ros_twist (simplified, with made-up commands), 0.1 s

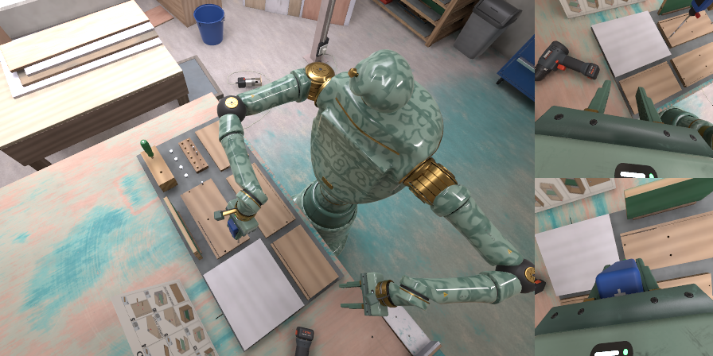R 549 -54 218, 34 -3 -94, -8 -100 1, 42. L 406 324 246, 49 -41 -77, -64 -77 1, 45. Base. Camera 665 216 1183, -30 -33 -89, -78 62 4

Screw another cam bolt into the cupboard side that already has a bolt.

right_twist: {linear: {x: -0.012, y: -0.001, z: 0.020}, angular: {x: 0.00, y: 0.00, z: 0.00}}
right_gripper: {position: 0.032}
left_twist: {linear: {x: 0.000, y: 0.000, z: 0.000}, angular: {x: 0.00, y: 0.00, z: 0.00}}
left_gripper: {position: 0.045}
cmd_vel: {linear: {x: 0.000, y: 0.000}, angular: {z: 0.00}}
